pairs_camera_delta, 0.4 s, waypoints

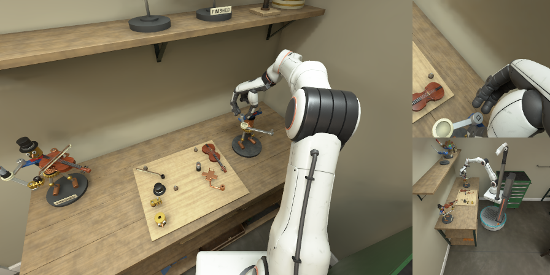R 174 -116 896, -1 76 65, -76 -43 48, 33, tips 21 39 177, 34 93 178, 9 93 178, -14 56 92, -30 55 82. Base. Head 0 45. Camera 803, 0 -70 -71

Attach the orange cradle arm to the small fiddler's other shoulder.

position x=-3 y=-18 z=-18 rotation rx=+0.9 ry=+19.2 rz=+18.7 grip=-1 thumb thumb_x=+0 thumb_y=+0 thumb_z=+0 index index_x=+0 index_y=+0 index_z=+0 middle middle_x=+0 middle_y=+1 middle_z=+0 ring ring_x=+0 ring_y=+1 ring_z=+1 little little_x=+0 little_y=+0 little_z=+2
